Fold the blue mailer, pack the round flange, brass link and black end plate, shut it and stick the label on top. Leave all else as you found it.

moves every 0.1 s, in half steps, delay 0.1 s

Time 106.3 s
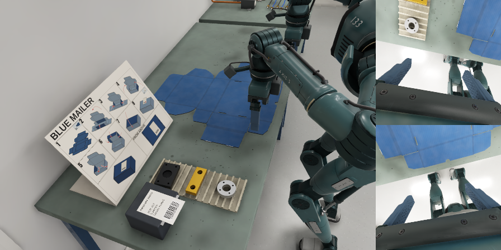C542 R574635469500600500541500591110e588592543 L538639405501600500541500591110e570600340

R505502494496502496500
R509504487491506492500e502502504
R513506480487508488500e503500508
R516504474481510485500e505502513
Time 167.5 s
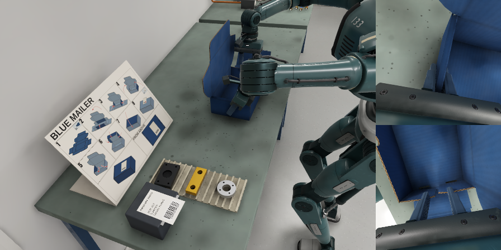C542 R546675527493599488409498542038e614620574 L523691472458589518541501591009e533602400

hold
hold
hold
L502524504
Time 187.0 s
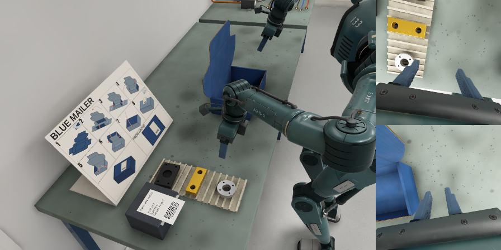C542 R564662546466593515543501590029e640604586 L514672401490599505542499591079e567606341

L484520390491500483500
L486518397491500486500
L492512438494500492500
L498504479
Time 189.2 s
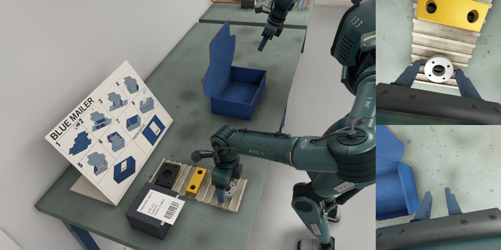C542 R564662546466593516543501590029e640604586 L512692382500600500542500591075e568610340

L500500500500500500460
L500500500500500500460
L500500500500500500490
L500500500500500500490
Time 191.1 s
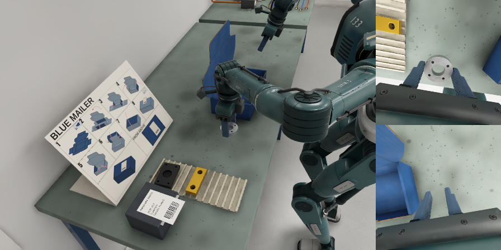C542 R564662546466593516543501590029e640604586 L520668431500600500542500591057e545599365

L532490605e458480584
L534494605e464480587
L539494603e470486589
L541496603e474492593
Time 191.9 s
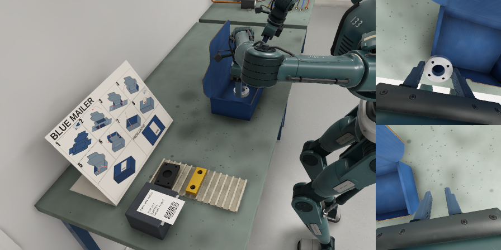C542 R564662546466593516543501590029e640604586 L537666477500600499542501591057e534594407

L544500600501500499500e509502600
L543504599e514506597
L542520596e520518597
L538532586e522526585
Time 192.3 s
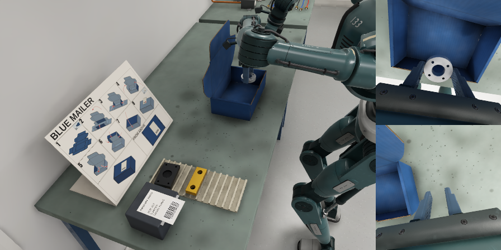C542 R564661546466593516543501590029e640604586 L546667499500600499542501591057e538596429

L522524553e517516553
Le505504515
L499500499
hold
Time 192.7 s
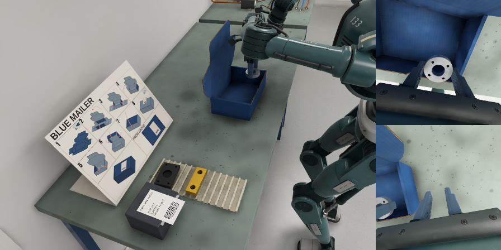C542 R564662546466593516543501590029e640604586 L550671508500600500542500591057e540598436

hold
hold
L499536499
L499572499
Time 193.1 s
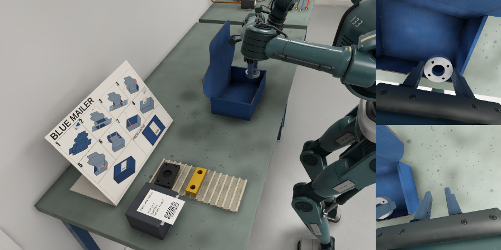C542 R564662546466593516543501590029e640604586 L550672508500600500542500591057e540600436

L500584500
L500576500
R500500500 L501562499e503528508
L499546499500498500510
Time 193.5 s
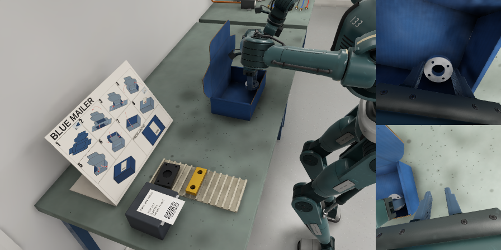C542 R564662546466593516543501590029e640604586 L550689508500600500542500591057e540609438

L500524500500498500506
L500508500
hold
hold
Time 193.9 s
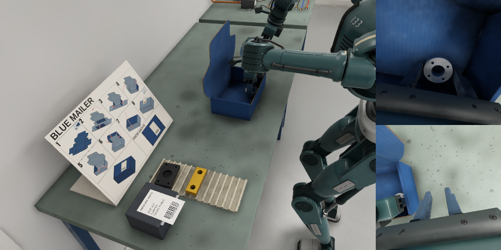C542 R564662546466593516543501590029e640604586 L550694507500600500541500591063e540611439

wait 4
L501498499
hold
hold
hold
L501452499
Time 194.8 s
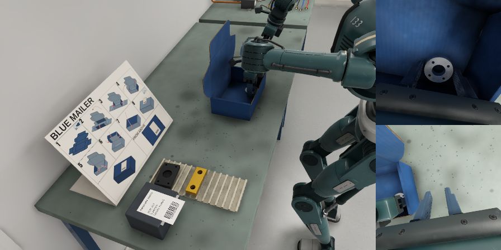C542 R564662546466593516543501590029e640604586 L551693507500600499541500591063e540611438

L498404496
L485390492e495436476
L474400484500496500500
L462420462500486500500
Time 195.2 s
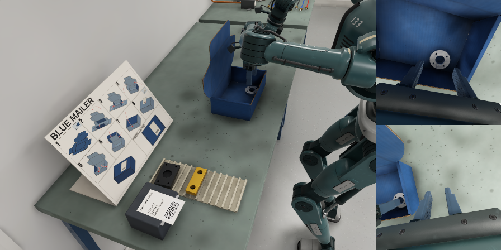C542 R564662546466593515543501590029e640604586 L547672505500600500540500592063e539599433

L453446438500476500495
L451472420500468500500
L451492409499464499500e488482413
L452500404499462499500
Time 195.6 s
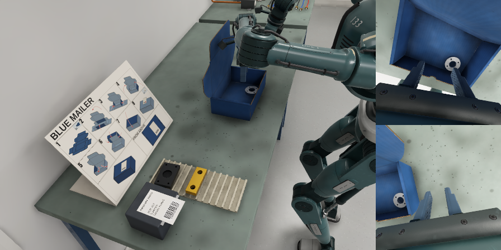C542 R564662546466593515543501590029e640604586 L537665489500600500519500598058e535593416

L452502402500462500500
L453504400500462500500
L453504400499462499500
L453502403497462500500e513498417
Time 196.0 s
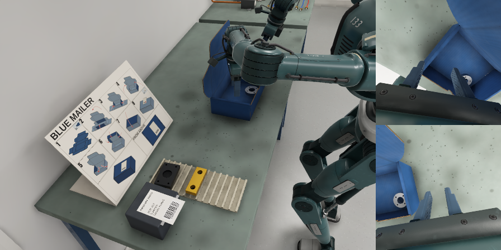C542 R564662546466593515543501590029e640604586 L526665467500600501489499599058e535594394

L452504402499462501500e519496420
L452506402500462500500
L453508403500462500500
L453508403499462499500
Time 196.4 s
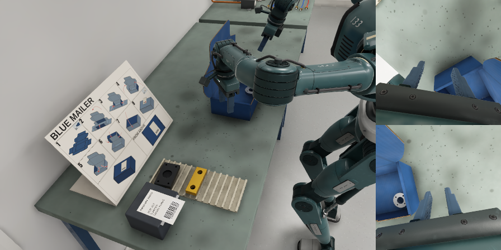C542 R564662546466593515543501590029e640604586 L516666446500600501461499592058e540595376

L453510403499462499500
L453512403499460501500e529508445
L453514403499460501500
L452516404500462500500
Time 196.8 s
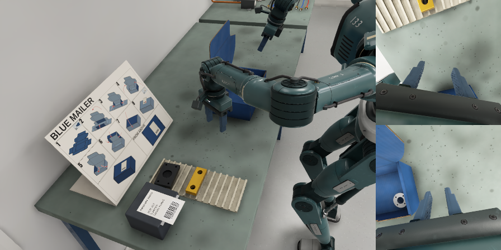C542 R564662546466593515543501590029e640604586 L505669425500600500435500576058e546598364

L453520403500462500500
L455520402500462500500
L455518404500462500500
L455518404499462501500e512506484
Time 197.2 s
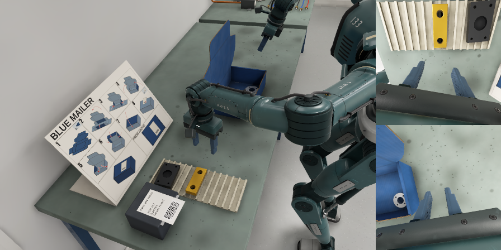C542 R564662546466593515543501590029e640604586 L495673404500600501416500554058e551602356

L458518410499464501500
L474510446500478500500
L492504482
hold
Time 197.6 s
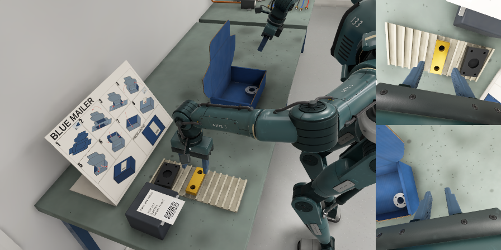C542 R564662546466593516543501590029e640604586 L489676391500600501408500539058e552603355

hold
L500500500
hold
L499520499500500500496
L497558497
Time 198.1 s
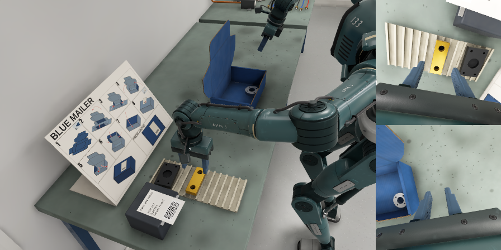C542 R564662546466593516543501590029e640604586 L489676391500600500408500539058e552604355

L497576497
L499568499
L500546500
L500520500
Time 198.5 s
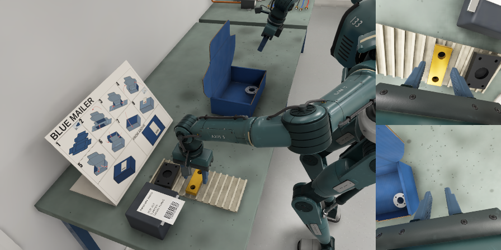C542 R564662546466593516543501590029e640604586 L488690391501600500408500539054e549608357

hold
hold
L500500500500500500460
L500500500500500500460
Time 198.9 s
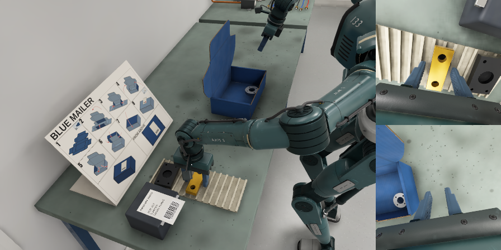C542 R564662546466593516543501590029e640604586 L488692391500600500408500539047e549608357

L500500500500500500460
L500500500500500500460
L501500499500500500464
hold
hold
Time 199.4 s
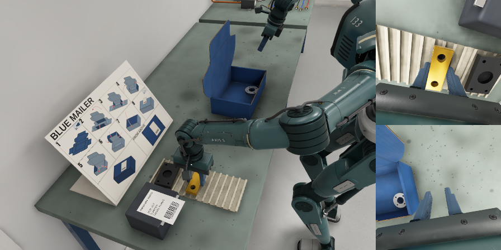C542 R564662546466593516543501590029e640604586 L488692391500600501408500539035e549608357

hold
L503480503499508499500
L505444507499524499500e511478491
L508422521500536500500e512468490
L517428537500538500500
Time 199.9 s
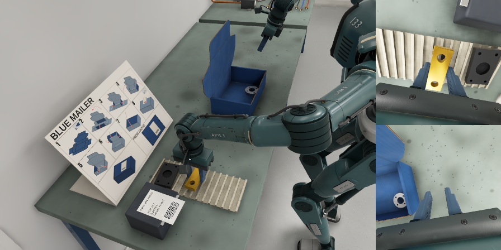C542 R564662546466593516543501590029e640604586 L489682393500600500415500553035e551605356

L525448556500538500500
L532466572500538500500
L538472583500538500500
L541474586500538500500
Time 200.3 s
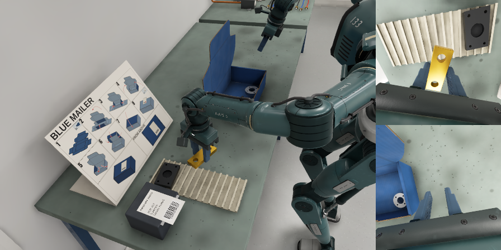C542 R564662546466593516543501590029e640604586 L496674407500600500434500575035e550602357

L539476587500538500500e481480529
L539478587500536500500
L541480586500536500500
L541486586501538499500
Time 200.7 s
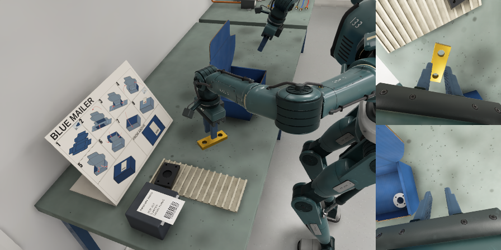C542 R564662546466593516543501590029e640604586 L505669426500600499458500591017e545598365

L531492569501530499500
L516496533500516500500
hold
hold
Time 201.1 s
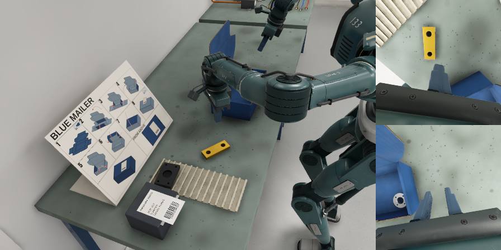C542 R564662546466593516543501590029e640604586 L510668435500600499472500596000e543597370

L500500500500500500500
L498506496500496500540
L491524478500486500540
L485542460501476499540
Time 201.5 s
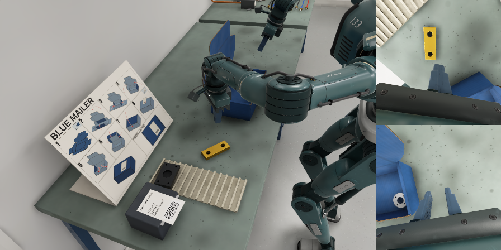C542 R564662546466593515543501590029e640604586 L509670433500600499467500595007e543598369

L482550454501472499540
L485544460500476500540
L493524478500486500532
hold
